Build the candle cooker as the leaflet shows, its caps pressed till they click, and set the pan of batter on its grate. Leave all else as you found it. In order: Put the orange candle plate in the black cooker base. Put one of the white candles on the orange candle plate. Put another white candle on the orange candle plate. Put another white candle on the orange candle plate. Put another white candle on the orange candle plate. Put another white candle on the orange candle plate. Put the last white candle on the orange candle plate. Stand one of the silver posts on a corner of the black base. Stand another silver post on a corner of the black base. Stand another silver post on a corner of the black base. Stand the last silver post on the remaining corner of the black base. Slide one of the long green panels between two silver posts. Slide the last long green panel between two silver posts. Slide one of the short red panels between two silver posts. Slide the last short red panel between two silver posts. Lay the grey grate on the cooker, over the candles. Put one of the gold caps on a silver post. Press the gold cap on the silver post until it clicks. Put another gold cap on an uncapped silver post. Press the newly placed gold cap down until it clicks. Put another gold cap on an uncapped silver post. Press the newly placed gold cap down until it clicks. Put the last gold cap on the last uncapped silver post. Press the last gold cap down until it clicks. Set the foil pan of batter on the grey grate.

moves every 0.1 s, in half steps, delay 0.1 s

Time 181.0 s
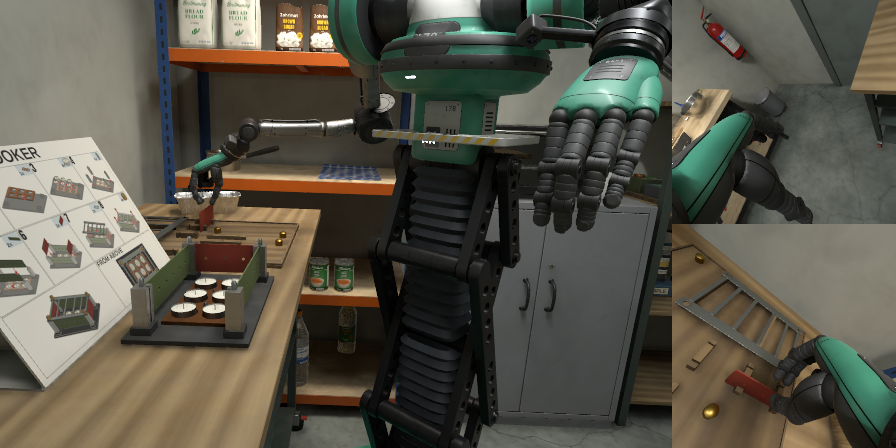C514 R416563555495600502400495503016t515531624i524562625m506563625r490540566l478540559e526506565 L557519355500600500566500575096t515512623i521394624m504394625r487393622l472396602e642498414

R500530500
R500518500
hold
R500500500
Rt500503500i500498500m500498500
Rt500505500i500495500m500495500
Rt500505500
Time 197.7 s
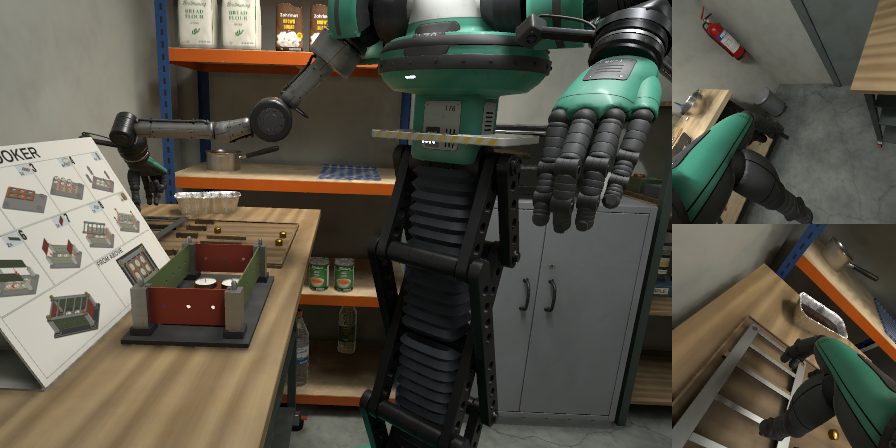C514 R381565540502600503500497600078t515500625i523593625m506593626r490540566l479539559e464505519 L557519355500600500566500575096t515512623i521394624m504394625r487393622l472396602e642498414

hold
hold
hold
R497514496
R495530493498500500500
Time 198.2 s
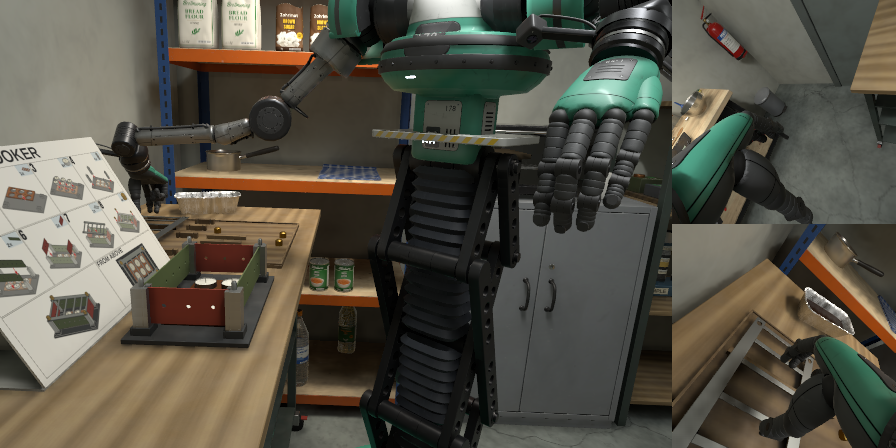C514 R381569540501600503500497600078t515500625i523593625m506593626r490540566l479539559e464504518 L557519355500600500566500575096t515512623i521394624m504394625r487393622l472396602e642498414

R497536496
R498532500t500502500i500498501m500498500
R502520502i500497500
R501506504t500509501i500494501m500496500r500500498l500501499
R501500506t500503500i500497500r500500501l500500501
